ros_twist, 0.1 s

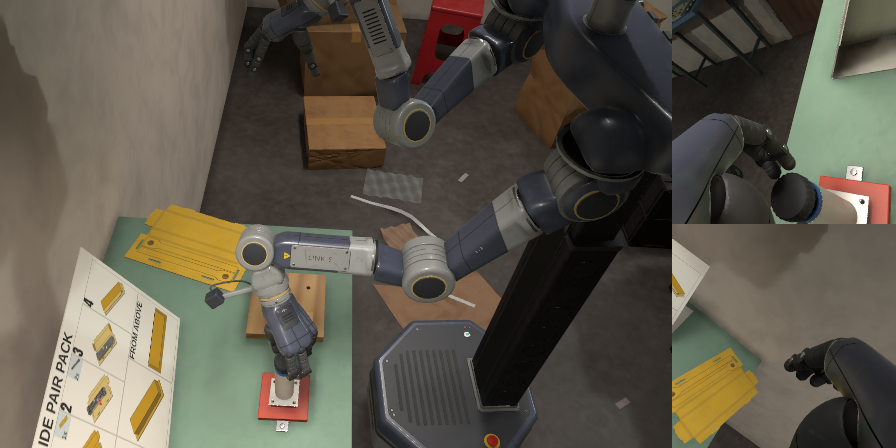R 541 -116 519, 0 0 -100, 100 0 0, 96, tips 15 -12 123, 21 106 124, 4 106 125, -13 107 122, -28 104 102. L 537 288 159, 0 0 -100, 55 -83 0, 45, tips 15 -17 124, 24 -76 125, 6 -77 125, -10 -41 66, -22 -39 59. Base. Camera 546 842 1173, -9 -66 -75, -100 6 7

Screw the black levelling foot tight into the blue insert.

right_twist: {linear: {x: 0.000, y: 0.000, z: 0.000}, angular: {x: 0.00, y: 0.00, z: 0.00}}
right_gripper: {position: 0.096}
right_thumb: {thumb_x: 0.000, thumb_y: 0.000, thumb_z: 0.000}
right_index: {index_x: 0.000, index_y: 0.000, index_z: 0.000}
right_middle: {middle_x: 0.000, middle_y: 0.000, middle_z: 0.000}
right_ring: {ring_x: 0.000, ring_y: 0.000, ring_z: 0.000}
right_little: {little_x: 0.000, little_y: 0.000, little_z: 0.000}
left_twist: {linear: {x: 0.000, y: 0.000, z: 0.000}, angular: {x: 0.00, y: 0.00, z: 0.00}}
left_gripper: {position: 0.041}
left_thumb: {thumb_x: 0.002, thumb_y: -0.039, thumb_z: 0.000}
left_index: {index_x: 0.000, index_y: 0.042, index_z: 0.000}
left_middle: {middle_x: 0.000, middle_y: 0.047, middle_z: 0.001}
left_ring: {ring_x: 0.000, ring_y: 0.000, ring_z: 0.000}
left_little: {little_x: 0.000, little_y: 0.000, little_z: 0.000}
cmd_vel: {linear: {x: 0.000, y: 0.000}, angular: {z: 0.00}}
